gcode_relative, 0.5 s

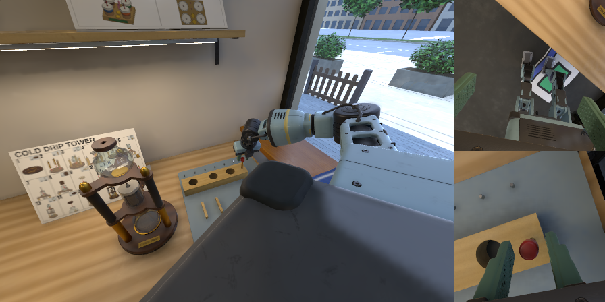R 425 -583 118, 28 -19 -94, -56 -83 0, 35. L 329 159 468, 0 0 -100, 0 -100 0, 110. Base. Head -50 38. Camera 95 -66 635, 51 -60 -62, -77 -64 0

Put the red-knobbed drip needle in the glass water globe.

T1 G91 G1 X-0.1 Y-0.3 Z-2.4 A0.0 B0.0 C0.0 S9.9
